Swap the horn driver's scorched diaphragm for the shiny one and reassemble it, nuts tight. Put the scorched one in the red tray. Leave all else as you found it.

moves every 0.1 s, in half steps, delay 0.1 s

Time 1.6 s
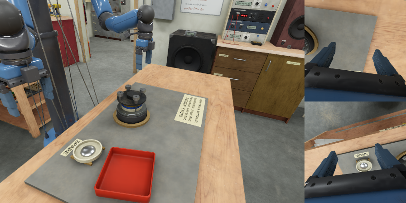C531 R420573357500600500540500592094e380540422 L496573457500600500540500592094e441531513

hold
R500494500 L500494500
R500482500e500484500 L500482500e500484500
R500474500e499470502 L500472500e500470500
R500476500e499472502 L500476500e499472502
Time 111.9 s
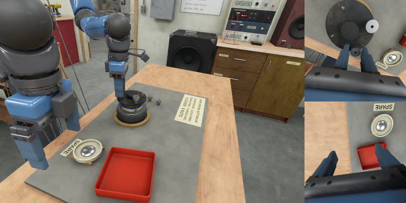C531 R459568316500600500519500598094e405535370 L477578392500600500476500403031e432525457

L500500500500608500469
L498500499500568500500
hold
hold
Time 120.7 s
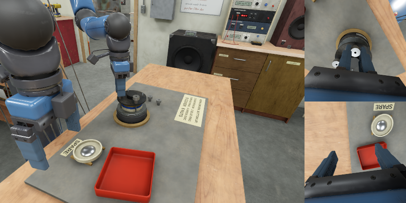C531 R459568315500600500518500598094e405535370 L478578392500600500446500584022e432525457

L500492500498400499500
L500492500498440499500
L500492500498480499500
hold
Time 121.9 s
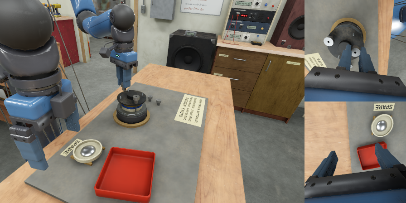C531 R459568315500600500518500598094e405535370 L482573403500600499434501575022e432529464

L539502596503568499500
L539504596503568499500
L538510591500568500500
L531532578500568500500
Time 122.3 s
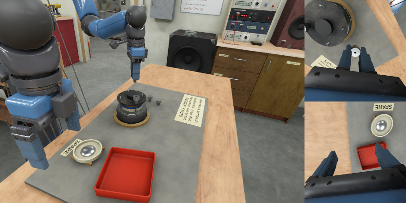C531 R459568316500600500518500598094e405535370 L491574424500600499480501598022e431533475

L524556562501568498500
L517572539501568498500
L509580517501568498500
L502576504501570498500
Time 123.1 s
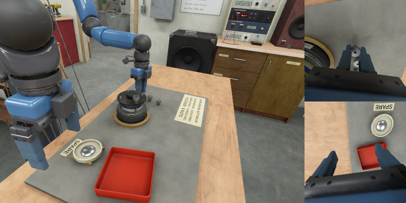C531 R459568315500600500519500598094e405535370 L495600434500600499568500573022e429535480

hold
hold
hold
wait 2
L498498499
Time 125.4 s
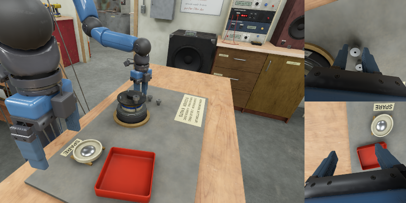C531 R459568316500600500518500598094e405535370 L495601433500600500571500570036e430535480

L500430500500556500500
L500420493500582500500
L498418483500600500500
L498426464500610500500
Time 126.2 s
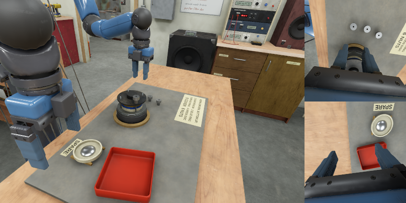C531 R459568316500600500519500598094e405535370 L494574419500600500584499446036e435530469

L497496413500610500500
L497498413498610499500
L495498416498610499500
L494498423498610499500
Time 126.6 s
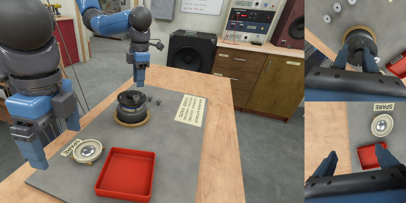C531 R459568315500600500518500598094e405535370 L493573400500600500515500401036e440521457

L495498433498608499500
L499500453500588500500
L500500472500564500500
L500498488498536499500
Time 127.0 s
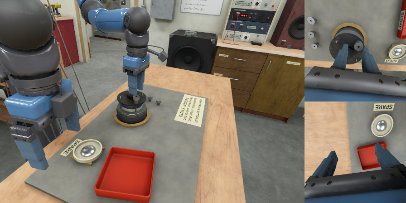C531 R459568315500600500519500598094e405535370 L493573387500600501445500417036e443514449

L499498497498514499500
hold
hold
hold
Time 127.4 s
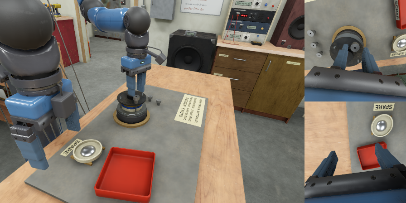C531 R459568316500600500518500598094e405535370 L493573386500600500436500424036e443514449

L499512502
L499524502
L499526502
L500522500500498500464
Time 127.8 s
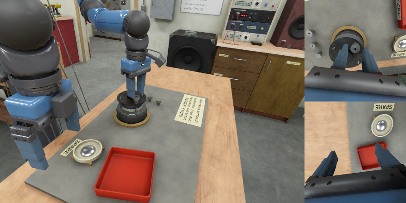C531 R459568315500600500519500598094e405535370 L492576386500600500436500423036e442514449

L500514500
L500504500500500500500
hold
hold
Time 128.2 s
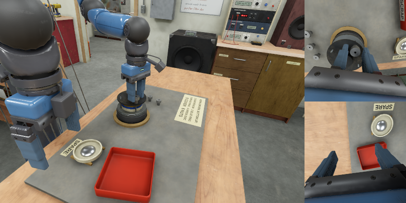C531 R459568316500600500519500598094e405535370 L493579386500600500436500423023e443514448

hold
L500498500500492500500
L500498500500450500500
L500498500500406500500
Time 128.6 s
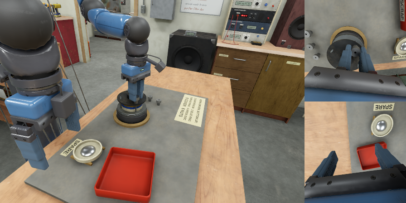C531 R459568316500600500519500598094e405535370 L493579386500600500442500418022e443514448

L500498500500388500500
L500498500500384500500
L500498500500384500500
L500498500500384500500
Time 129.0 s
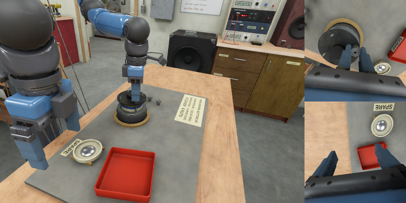C531 R459568315500600500519500598094e405535370 L493579386500600500524500403022e443514448

L499498502500384500500
L499498502500384500500
L499498502500384500500
L499498502498384499500
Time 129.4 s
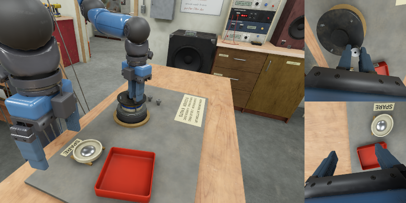C531 R459568315500600500519500598094e405535370 L493579386500600500591500458022e443514448

L499498502498384499500
L499498502500384500500
L499498502500384500500
L499498502500384500500
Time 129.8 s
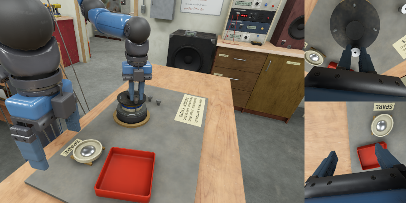C531 R459568315500600500519500598094e405535370 L493579386500600500590500544022e443514448

L499498502500384500500
L497498501500384500500
L497498501500384500500
L497498501500384500500
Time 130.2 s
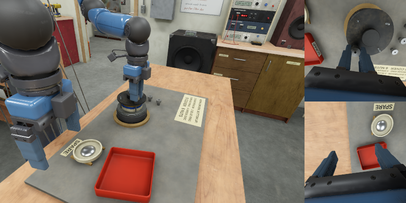C531 R459568315500600500518500598094e405535370 L493579386500600500522500598022e443514448

L497498501500384500500
L497498501500384500500
L497498501500384500500
L497498501500392500510
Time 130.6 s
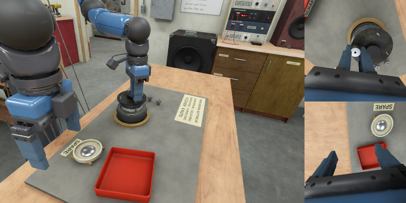C531 R459568316500600500518500598094e405535370 L493579386500600500437500578022e443514449

L497498501500432500508
hold
hold
L498498499500500500500
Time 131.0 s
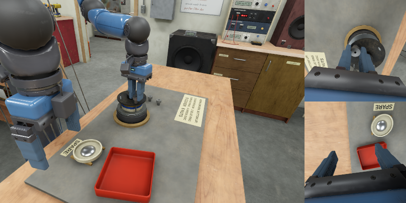C531 R459568315500600500519500598094e405535370 L493579386500600500411500546032e443514449

hold
hold
hold
hold
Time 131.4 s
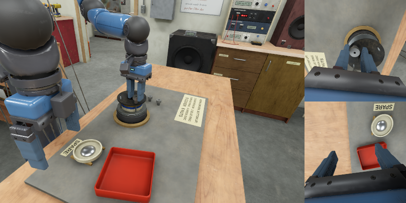C531 R459568315500600500519500598094e405535370 L493579386500600500411500546030e443514448

L500500500500550500500
L499500502500600500500
L499498502500614500500
L500498500500616500500
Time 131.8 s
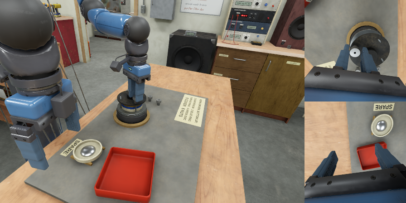C531 R459568316500600500518500598094e405535370 L492579386500600500463500593030e443514449

L500500500500616500500
L500500500500616500500
L500500500500616500500
L500498500500616500500
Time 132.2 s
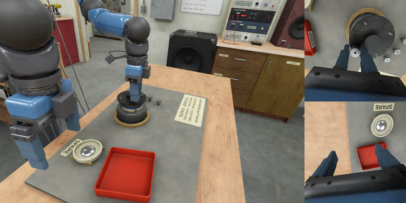C531 R459568316500600500518500598094e405535370 L493579386500600500539500592030e443514448

L500498500500616500500
L500500500500616500500
L499500502500616500500
L500500500500616500500
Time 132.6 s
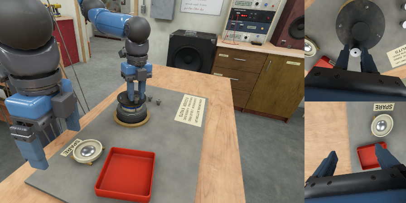C531 R459568316500600500518500598094e405535370 L493579386500600500596501527030e443514448

L500500500500616500500
L500498500498616499500
L500498500498616499500
L499500502501616498500
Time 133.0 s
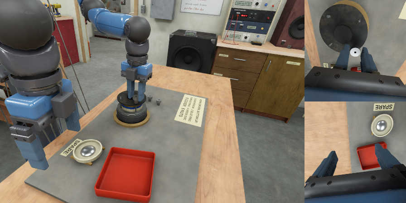C531 R459568315500600500518500598094e405535370 L493579386500600500581500442030e443514448

L500500500501616498500
L500500500500616500500
L500498500500616500500
L500498500500616500500
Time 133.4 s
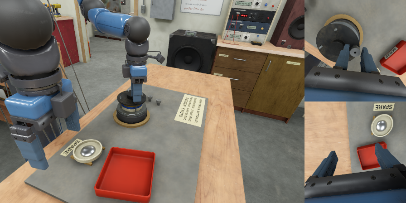C531 R459568315500600500518500598094e405535370 L493579386500600500505500400030e443514448

L500500500500616500500
L500500500500608500469
L500500500500566500500
L500498500500522500500
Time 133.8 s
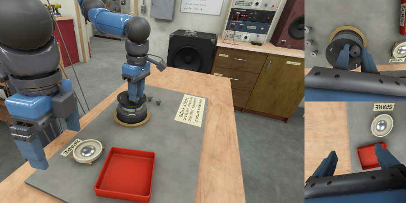C531 R459568316500600500519500598094e405535370 L493579386500600500437500422030e443513448

hold
hold
L499500502
hold
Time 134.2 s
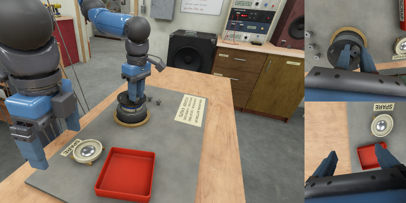C531 R459568315500600500518500598094e405535370 L493579386500600500436500423023e443513448

hold
L499500502500492500500
L499500502500452500500
L499500502500406500500
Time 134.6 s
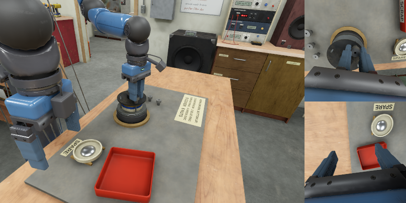C531 R459568315500600500519500598094e405535370 L493579386500600500458500409023e443514448

L499500502500388500500
L497500501500384500500
L498500499500384500500
L498500499500384500500
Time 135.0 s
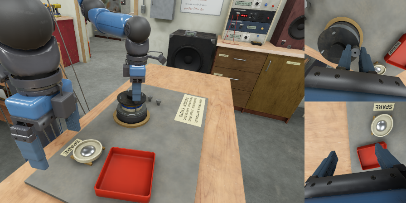C531 R459568316500600500518500598094e405535370 L493579386500600500534500406023e443514448

L498500499500384500500
L498500499500384500500
L498500499500384500500
L500500500500384500500
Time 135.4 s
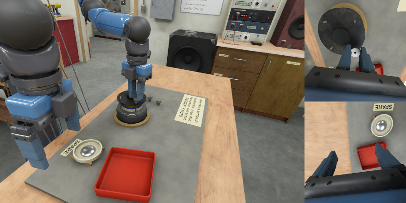C531 R459568316500600500518500598094e405535370 L493579386500600500595500468023e443514448

L500500500500384500500
L500500500500384500500
L501500498500384500500
L501500498500384500500
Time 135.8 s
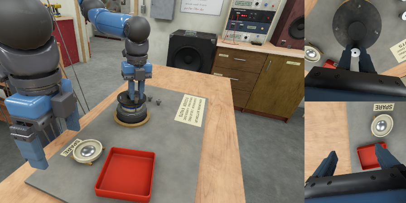C531 R459568316500600500519500598094e405535370 L493579386500600500584500554023e443514448

L501500498500384500500
L501500498500384500500
L501500498500384500500
L500500500500384500500
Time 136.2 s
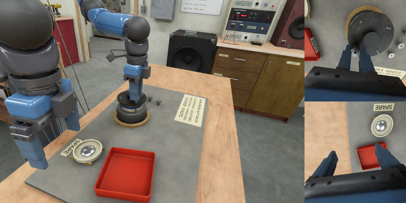C531 R459568316500600500519500598094e405535370 L493578386500600500511500599023e443514448

L502500501500384500500
L502500501500382500500
L502500501500382500500
L502500501500392500510
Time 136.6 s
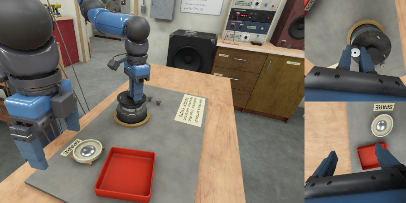C531 R459568315500600500519500598094e405535370 L493578386500600500429500570023e443514448

L502500501500434500507
L500500500500478500500
hold
hold
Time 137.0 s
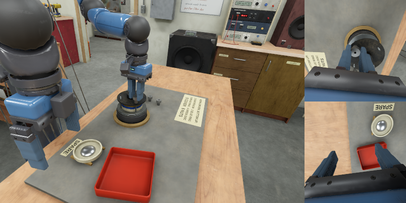C531 R459568316500600500518500598094e405535370 L493579386500600500411500546033e443514448

hold
hold
hold
L500500500500550500500
L500500500500600500500
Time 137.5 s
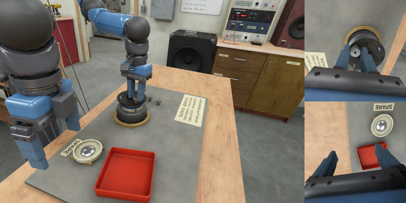C531 R459568316500600500518500598094e405535370 L493579386500600500420500560030e443514448

L499500502500614500500
L499500502500616500500
L500498500500616500500
L500498500500616500500
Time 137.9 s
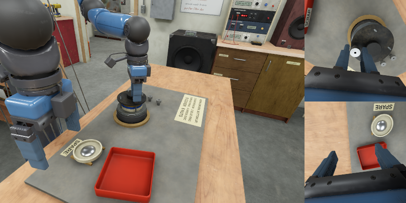C531 R459568316500600500519500598094e405535370 L493579386500600500496500600030e443514448

L500500500500616500500
L500500500500616500500
L500498500500616500500
L499498502500616500500
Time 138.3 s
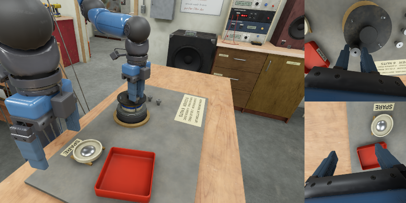C531 R459568315500600500519500598094e405535370 L493579386500600500575500566030e443514448

L499500502500616500500
L500500500500616500500
L500500500500616500500
L500500500500616500500
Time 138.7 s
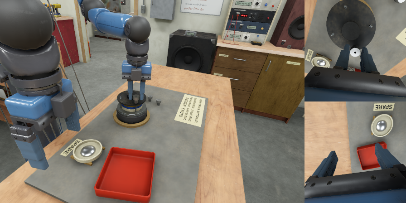C531 R459568316500600500519500598094e405535370 L493579386500600500598500482030e443514448

L500500500500616500500
L500498500498616499500
L499498502498616499500
L499500502501616498500
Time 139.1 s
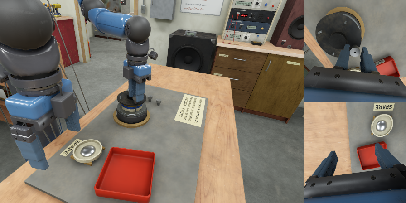C531 R459568315500600500518500598094e405535370 L493579386500600500548500412030e443514448

L500500500501616498500
L498500499500616500500
L500500500500616500500
L500498500500608500470
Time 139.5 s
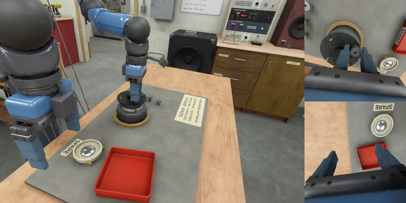C531 R459568315500600500519500598094e405535370 L493579386500600500461500408030e443514448

L500498500500566500500
L500500500500522500500
hold
hold
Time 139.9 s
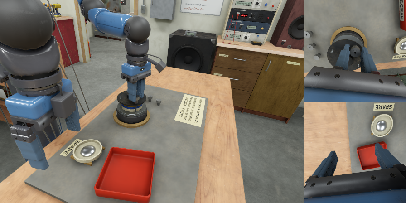C531 R459568316500600500519500598094e405535370 L493579386500600500436500423023e443513448

hold
L499498502500492500500
L499498502500450500500
L500498500500406500500
